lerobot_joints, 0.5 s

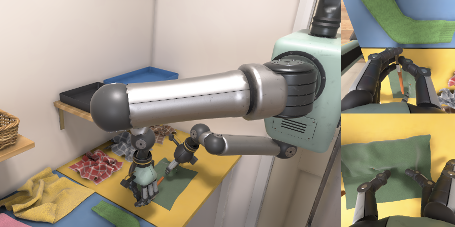R joints 0 -1 -45 99 66 -67 67, 476 -33 845, 47 -1 -88, -1 -100 1, 32, tips 0 -25 145, 23 101 130, 0 24 147, -23 100 131. L joints 82 45 -113 108 -64 -14 -33, 431 232 883, -2 0 -100, 100 -7 -2, 2, tips 0 8 144, 23 0 144, 0 -11 147, -23 -9 146. Torso joints 856. Base. Camera -24 854 1549, 47 -79 -41, -84 -54 8
{"right_j1.pos": 0.3, "right_j2.pos": -1.5, "right_j3.pos": -45.4, "right_j4.pos": 99.5, "right_j5.pos": 66.3, "right_j6.pos": -67.3, "right_j7.pos": 67.2, "right_grip.pos": 25, "right_thumb_x.pos": 0.0, "right_thumb_y.pos": -25.4, "right_thumb_z.pos": 145.1, "right_index_x.pos": 23.0, "right_index_y.pos": 101.4, "right_index_z.pos": 130.4, "right_middle_x.pos": 0.0, "right_middle_y.pos": 23.9, "right_middle_z.pos": 147.0, "right_ring_x.pos": -23.0, "right_ring_y.pos": 100.4, "right_ring_z.pos": 131.2, "left_j1.pos": 81.7, "left_j2.pos": 45.0, "left_j3.pos": -113.3, "left_j4.pos": 108.5, "left_j5.pos": -64.1, "left_j6.pos": -13.6, "left_j7.pos": -32.8, "left_grip.pos": 2, "left_thumb_x.pos": 0.0, "left_thumb_y.pos": 8.1, "left_thumb_z.pos": 144.3, "left_index_x.pos": 23.0, "left_index_y.pos": 0.4, "left_index_z.pos": 144.2, "left_middle_x.pos": 0.0, "left_middle_y.pos": -11.5, "left_middle_z.pos": 147.5, "left_ring_x.pos": -23.0, "left_ring_y.pos": -8.8, "left_ring_z.pos": 146.4, "t1.pos": 856.4, "forward.pos": 0.0, "left.pos": 0.0, "turn_left.pos": 0.0}

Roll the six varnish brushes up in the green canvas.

{"right_j1.pos": -1.9, "right_j2.pos": 1.0, "right_j3.pos": -42.6, "right_j4.pos": 103.4, "right_j5.pos": 64.2, "right_j6.pos": -68.3, "right_j7.pos": 66.6, "right_grip.pos": 24, "right_thumb_x.pos": 0.0, "right_thumb_y.pos": -24.4, "right_thumb_z.pos": 145.1, "right_index_x.pos": 23.0, "right_index_y.pos": 102.6, "right_index_z.pos": 129.6, "right_middle_x.pos": 0.0, "right_middle_y.pos": 22.9, "right_middle_z.pos": 147.0, "right_ring_x.pos": -23.0, "right_ring_y.pos": 103.4, "right_ring_z.pos": 128.2, "left_j1.pos": 79.1, "left_j2.pos": 30.2, "left_j3.pos": -113.5, "left_j4.pos": 102.1, "left_j5.pos": -71.0, "left_j6.pos": 0.7, "left_j7.pos": -25.0, "left_grip.pos": 0, "left_thumb_x.pos": 0.0, "left_thumb_y.pos": -3.0, "left_thumb_z.pos": 138.7, "left_index_x.pos": 23.0, "left_index_y.pos": 0.2, "left_index_z.pos": 143.9, "left_middle_x.pos": 0.0, "left_middle_y.pos": 0.5, "left_middle_z.pos": 142.5, "left_ring_x.pos": -23.0, "left_ring_y.pos": -5.1, "left_ring_z.pos": 145.1, "t1.pos": 855.9, "forward.pos": 0.1, "left.pos": 0.1, "turn_left.pos": 0.0}
